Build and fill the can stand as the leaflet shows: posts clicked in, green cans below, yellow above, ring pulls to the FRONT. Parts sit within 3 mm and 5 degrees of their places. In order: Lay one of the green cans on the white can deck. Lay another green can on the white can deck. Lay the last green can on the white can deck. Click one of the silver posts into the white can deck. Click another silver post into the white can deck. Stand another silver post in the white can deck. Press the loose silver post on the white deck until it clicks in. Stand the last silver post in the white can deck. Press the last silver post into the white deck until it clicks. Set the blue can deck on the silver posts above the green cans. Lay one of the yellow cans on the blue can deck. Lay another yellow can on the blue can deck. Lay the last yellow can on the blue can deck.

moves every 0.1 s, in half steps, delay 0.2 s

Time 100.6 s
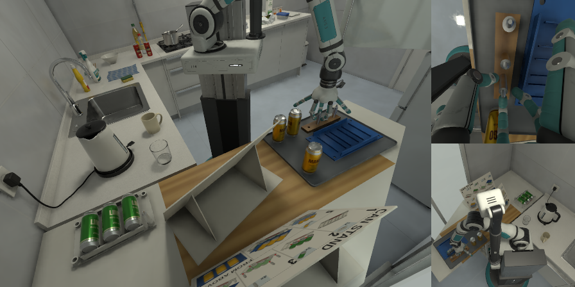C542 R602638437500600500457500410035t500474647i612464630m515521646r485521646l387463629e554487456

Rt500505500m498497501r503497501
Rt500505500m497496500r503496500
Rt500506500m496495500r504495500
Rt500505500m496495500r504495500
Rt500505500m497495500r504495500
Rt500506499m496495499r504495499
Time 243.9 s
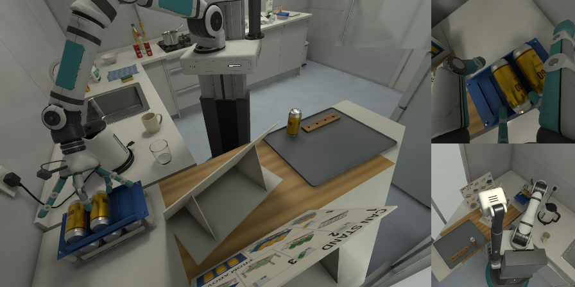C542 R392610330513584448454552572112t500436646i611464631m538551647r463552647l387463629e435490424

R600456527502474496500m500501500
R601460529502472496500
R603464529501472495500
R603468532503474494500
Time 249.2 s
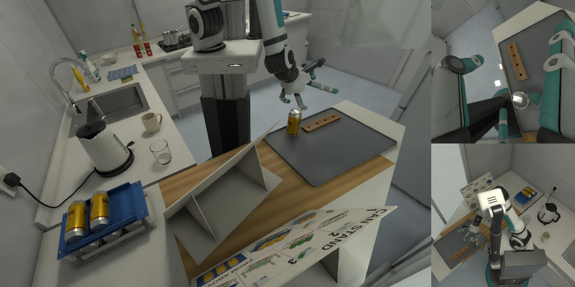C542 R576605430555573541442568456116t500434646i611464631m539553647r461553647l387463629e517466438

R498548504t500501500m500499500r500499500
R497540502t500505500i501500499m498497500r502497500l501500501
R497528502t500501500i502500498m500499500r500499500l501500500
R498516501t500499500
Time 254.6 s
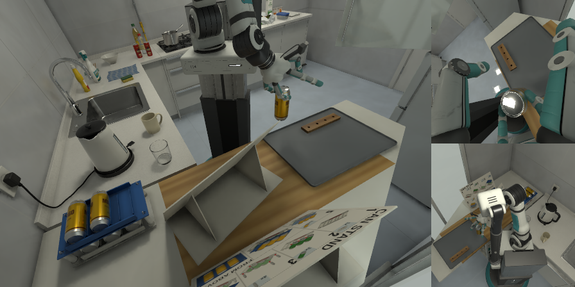C542 R552582415564572526433569471088t500448646i613464629m531541647r468541647l387463629e494452454

R408468447499528498500m486498498
R407472446500528500500r515498498
R407476446500528500500m485498498
R407478446500528500500r515498498
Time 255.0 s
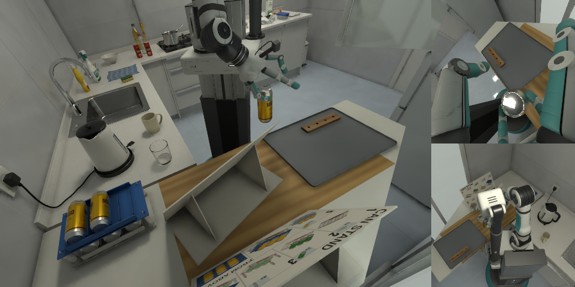C542 R533575403569571512430570485089t500448646i613464629m532542647r469542647l387463629e486450459

R406482444500526500500
R406484444500526500500
R405486445498528501500
R406488447497528499500
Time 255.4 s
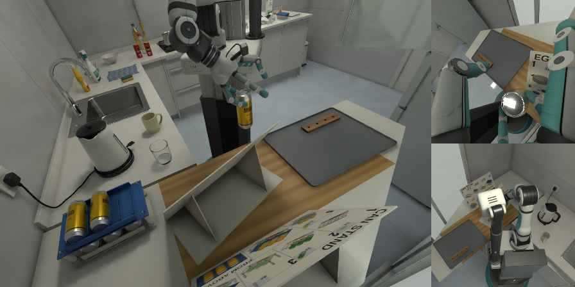C542 R514571390571571499429571500090t500448646i613464629m532543647r469543647l387463629e480450458

R406490447499528498500m484497497
R405492445500528500500r516497497
R405494445498528501500
R407496446498528501500m484496497
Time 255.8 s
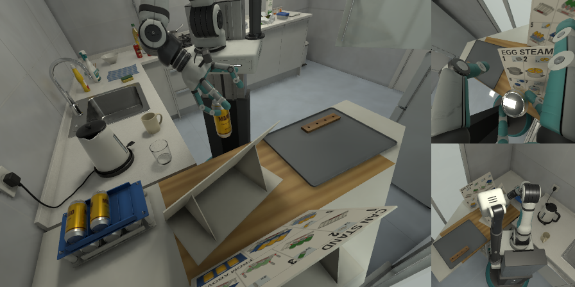C542 R491569376569570482432571516090t500448646i613464629m531544647r468543647l387463629e474452455

R407496446500528500500
R406496447499528498500m484495497r516496497
R406498447497530499500
R408500447498530501500m484495497
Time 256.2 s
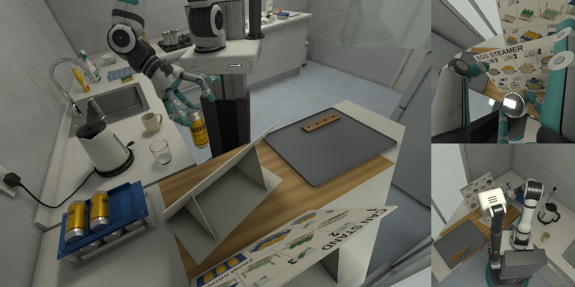C542 R474569365566569470436572527090t500448646i613464629m531544647r468543647l387463629e467455449

R408502447500528500500r517496497
R407504446499528498500m484494497
R407504446498530501500r517495497
R408504447498530501500
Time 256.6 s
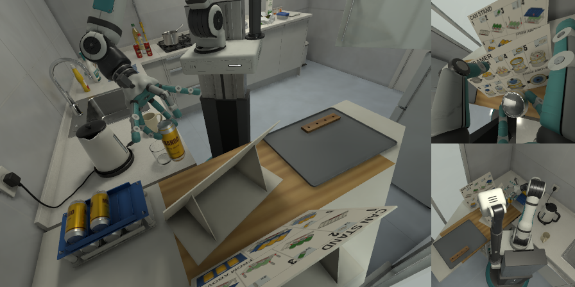C542 R454570352559568456444573540090t500448646i613464629m531543646r468543647l387463629e459460444

R408506447500530500500
R410510446499530498500m483494497
R410510446497530499500
R410512446498530501500
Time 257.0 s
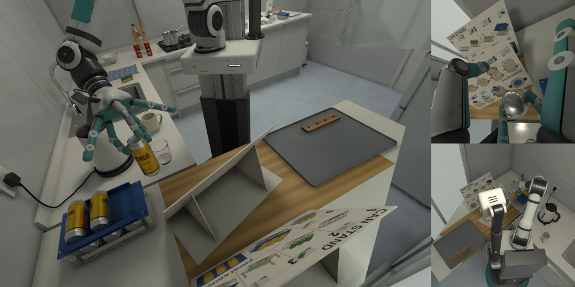C542 R434572340548568445455573551090t500448646i613464629m531543646r468543647l387463629e452466438

R414514449500530500500m483493497r518495497
R425518456500526500500
R439518464498520501500r518494497
R461516477498512501500
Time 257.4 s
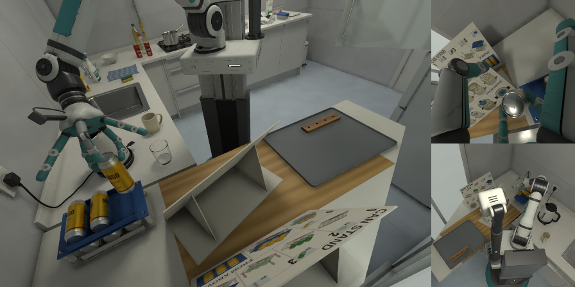C542 R416576328537567436467574559090t500448646i613464629m531543646r469543647l387463629e445473433

R479514489
R492506498
R498500501
hold
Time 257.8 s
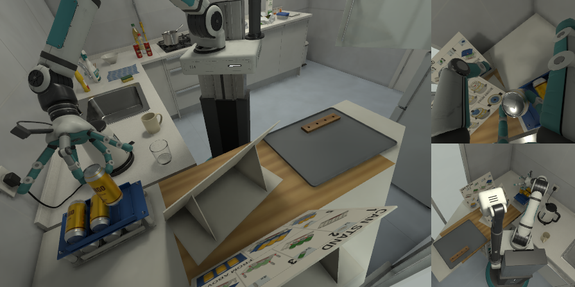C542 R410579324533567434470574560090t500448646i613464629m531543646r469543647l387463629e442478430

Rm482493497
hold
hold
R502508503
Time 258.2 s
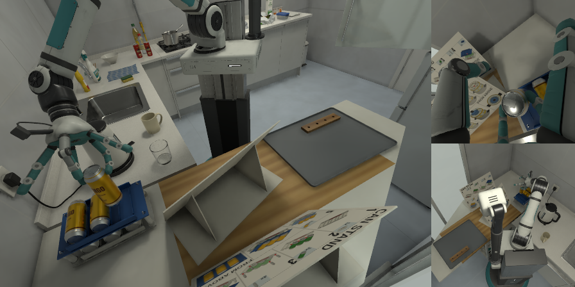C542 R410579324533567434470574560089t500448646i613464629m531543647r469543647l387463629e442478430

R503524505t500498500m483495497r518495496
R502540503
R501548502r518496497
R499552503
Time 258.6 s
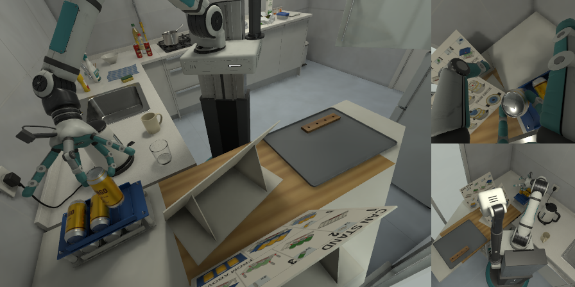C542 R410584324533567434470574560090t500446646i613464629m531542647r469543646l387463629e440480429

R500546504m483496497r517496497
R498532508
R495518515502500499500r517496497
R488508528m483496497
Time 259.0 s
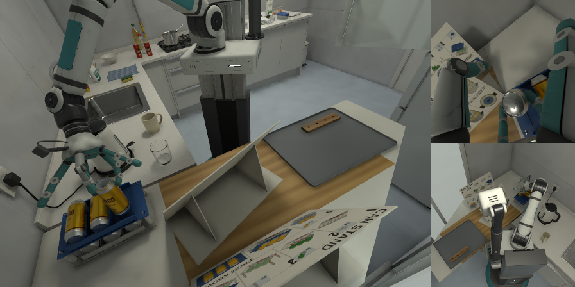C542 R410595325533567434470574560091t500446646i613464629m531543647r469543646l387463629e438485426

R484504540504500502500m483497497
R479512547508500505500r517497497
R477522548510500506500t500499501m484499498r516498498
R481532546514500508500m485499498r516499498
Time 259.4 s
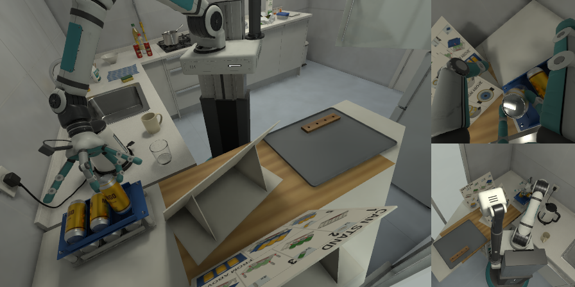C542 R406597332532569435469572562090t500446646i613464629m531542646r469542646l387463629e436484428

R487538538515500514500t500499500m485500498r516500498
R499544517515500517500m485501499r516501499
R509548499513500518500m485501499
R513548487509500520500r515501499
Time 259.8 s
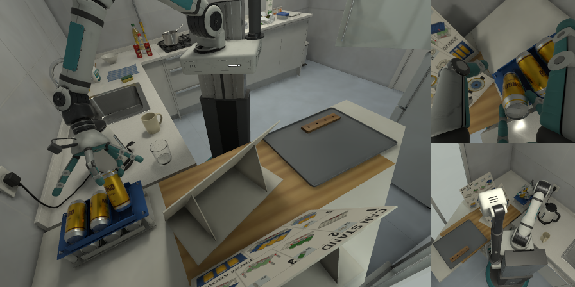C542 R403605340526578443463563569091t500445647i613464629m532543646r469542646l387463629e435484429

R515544486507502519500m485499498r514500498
R512540493504502514500
R506536499503502510500m486499498
R501528502r514499498
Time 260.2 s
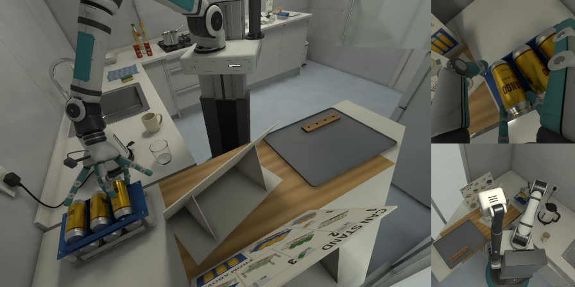C542 R405615337515583447456554572094t500445646i613464629m532545647r469545647l387463629e438487424

R499518503
R499510505r513498498
R500504507m486497498
R501502506m487497498
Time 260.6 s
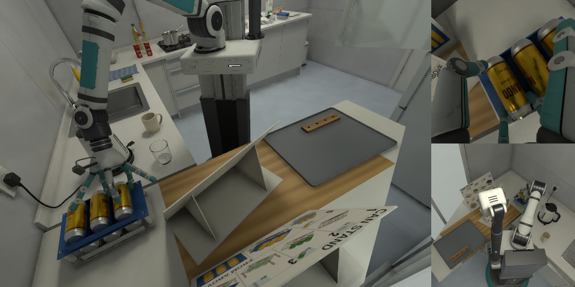C542 R405620337513584448455552573095t500445646i613464629m532546647r469546647l387463629e437490422

Rm487497498
Rm487497498r512498498
hold
Rr511498499
R501498502r511499499
Rt500499500m488499499r510500499
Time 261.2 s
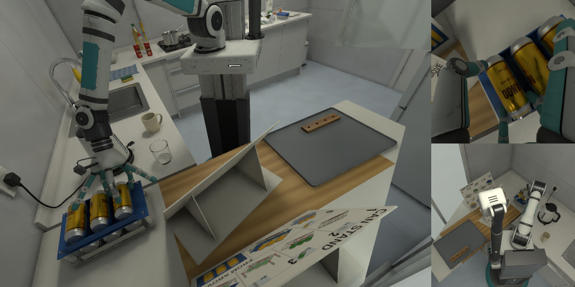C542 R405621338513584448455552573095t500444646i613464629m532545646r469545646l387463629e437490422

Rt500497500m489501499r508502500
Rm490501499
Rr507503500
Rm491501499
Rm491501500r507503500
Rm492502500r506503500
R501500502t500497500m494504500r503506500
Rm494505500
R501500502m495505500r502506499
Rm496505500r501505499
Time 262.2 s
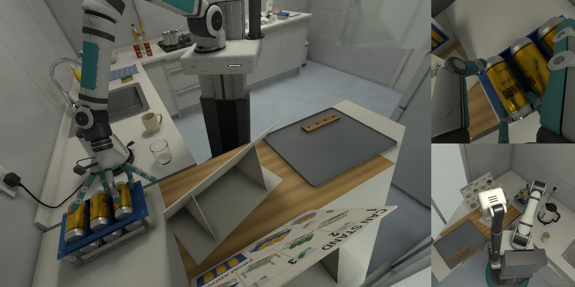C542 R405620337513584448455552573102t500440646i613464629m532548647r468549647l387463629e437490422

Rm497505500
Rr501503500
R501498502m498503500r501502500
Rm499502499r500501500
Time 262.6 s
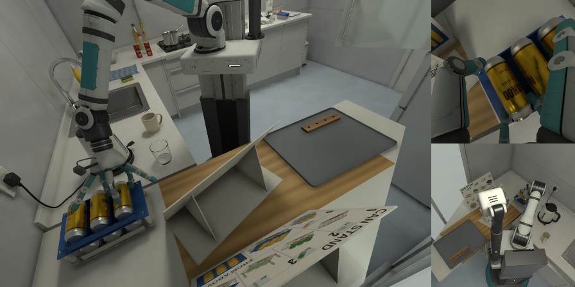C542 R405620337513584448455552573106t500439646i613464629m533551647r467553646l387463629e437490422

R503496501
R503496501m499501499r500499500
Rm500501500r499499500
R501494502m500500501r498497500
R501492502r498497500
R501492502m501498500
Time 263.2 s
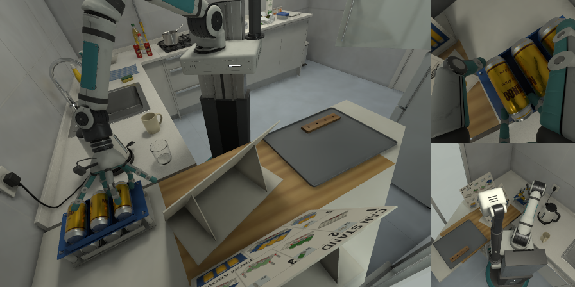C542 R405620337513584448455552573108t500439646i613464629m534552646r466552646l387463629e437490422

hold
Rm502498500
hold
Rm501499500
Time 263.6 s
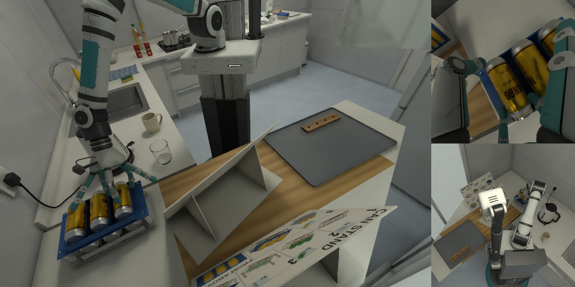C542 R405619337513584448455552573106t500439646i613464629m535551647r464550646l387463629e438489422

hold
hold
hold
hold
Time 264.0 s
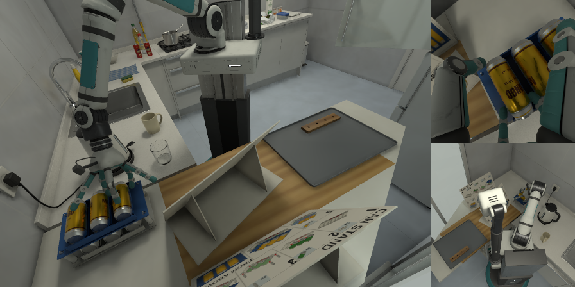C542 R405619337513584448455552573106t500439646i613464629m536550647r464550646l387463629e438489422

R503498501
hold
hold
hold
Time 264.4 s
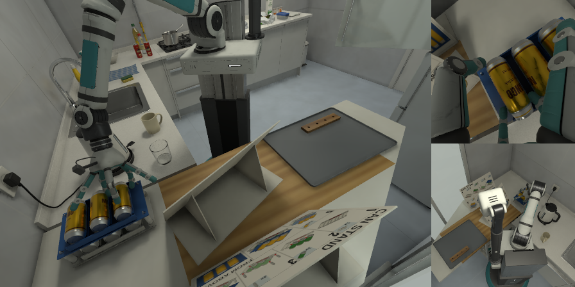C542 R405619337513584448455552573106t500439646i613464629m536550647r464550646l387463629e438489422

R500474504
R500448504t500498500m501501500r499501500
R505426509t500495500m503504500r497504500
R511420519t500491500m505507500r495506500
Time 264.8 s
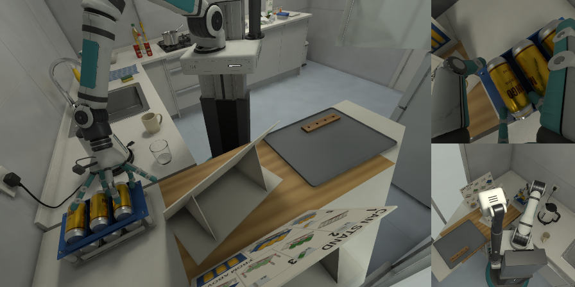C542 R405616337513584448455552573106t500439646i613464629m536550647r464550646l387463629e439486424

R519414535t500489500m506509500r493508500
R530418554t500489500m507509500r493509500
R539434570t500489500m507509500r493510500
R544454578t500489500m506509500r494509500
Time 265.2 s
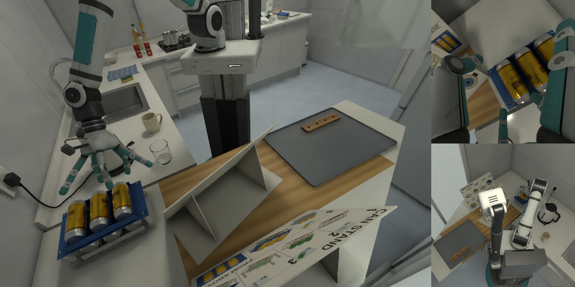C542 R408599342513584448455552573125t500429646i613464629m541557647r459557646l387463629e446472433

R539468570t500493500
R531476556
R520484537r499501500
R512490523
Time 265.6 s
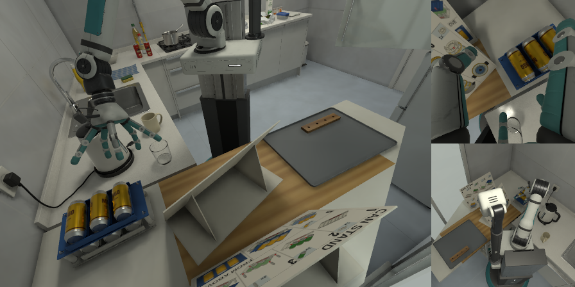C542 R416590357513584447455552573149t500417647i613464629m548567647r452567647l387463629e453462444

R505496513
hold
R501498502
hold
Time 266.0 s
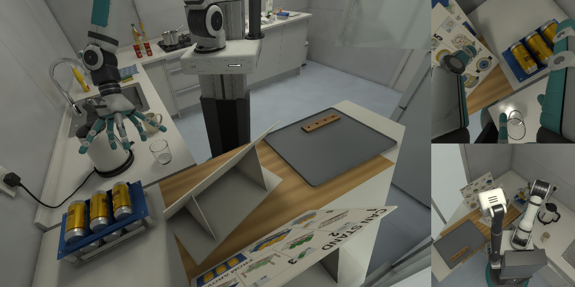C542 R419588361513584448455552573150t500417646i613464629m549568647r451567646l387463629e454460447

hold
hold
hold
hold
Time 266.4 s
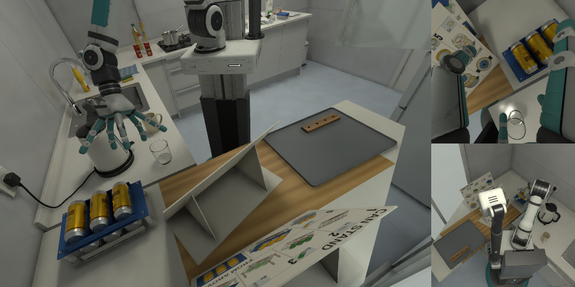C542 R419588361513584448455552573150t500417646i613464629m549568647r451567646l387463629e454460446

hold
hold
hold
hold
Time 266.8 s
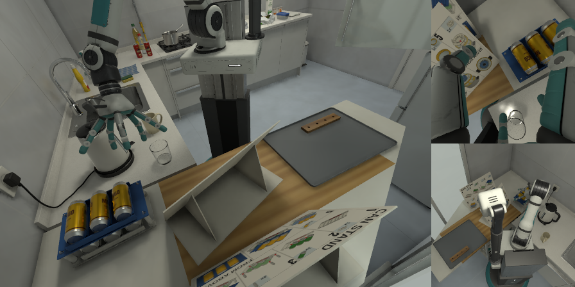C542 R419588361513584448455552573150t500417646i613464629m549568647r451567646l387463629e454460446

done
